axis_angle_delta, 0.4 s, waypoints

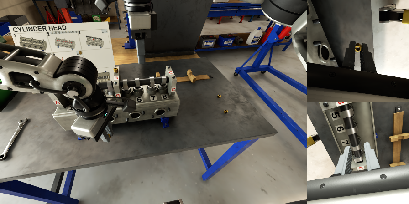R 495 -36 247, 1 1 -100, 100 0 1, 26. L 332 92 87, 0 0 -100, -93 38 0, 12. Base. Head -9 46. Camera 120 -13 433, 68 -11 -72, -16 -99 0

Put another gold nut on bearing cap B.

right position: -2.7 -13.6 -0.7; rotation: 0.21 0.06 0.97 9.1
left position: 6.9 -2.4 11.5; rotation: -0.03 0.04 1.00 6.0; gripper: 0.0
base: 0.0 0.0 0.0
